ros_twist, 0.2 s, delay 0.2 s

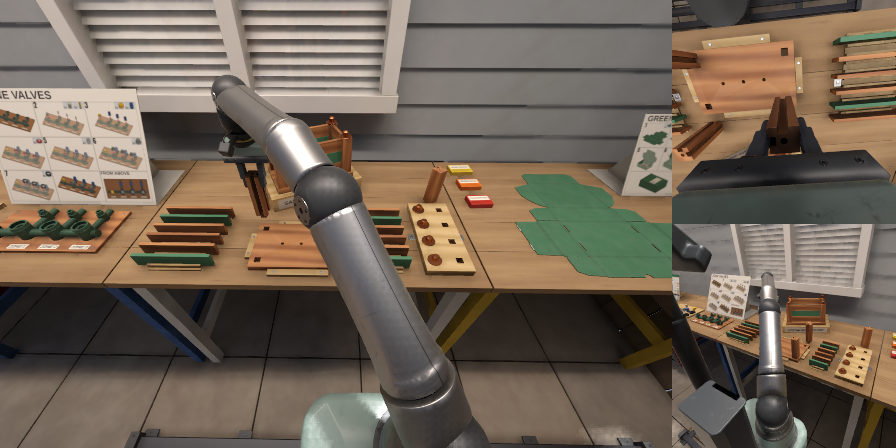R 583 379 1040, -1 0 -100, 1 100 0, 36. Base. Camera 14 151 1446, 71 1 -71, 1 -100 0

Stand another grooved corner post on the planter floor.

twist: {linear: {x: 0.008, y: 0.003, z: -0.077}, angular: {x: 0.00, y: 0.00, z: 0.00}}
gripper: {position: 0.000}
cmd_vel: {linear: {x: 0.000, y: 0.000}, angular: {z: 0.00}}
